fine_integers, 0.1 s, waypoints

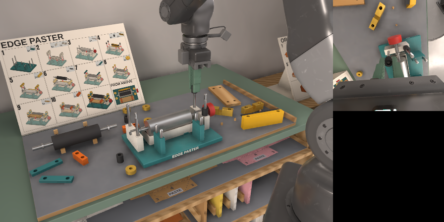R 454 -255 960, 0 0 -100, -73 68 0, 17. Base. Camera 122 483 1319, 44 -76 -48, -87 -49 -4
45411,-25532,96024,-12536,28790,29,1655,0,0,0

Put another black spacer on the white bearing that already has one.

45425,-25531,95766,-12568,28808,15,0,-42,-7,0
